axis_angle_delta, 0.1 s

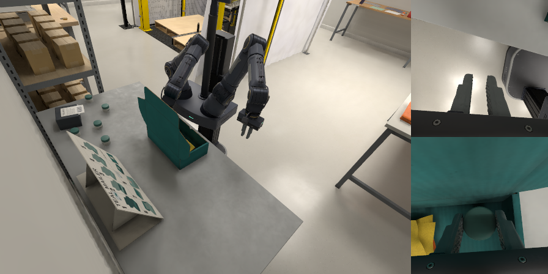R 486 76 78, 45 -8 -89, -18 -98 0, 41. L 295 493 181, 0 0 -100, 1 -100 0, 18. Base. Camera 1066 756 885, -61 -39 -69, -61 78 10

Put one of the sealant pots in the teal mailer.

right position: 0.4 0.0 -1.6; gripper: 3.9
left position: 0.0 0.0 0.0
base: 0.0 0.0 0.0
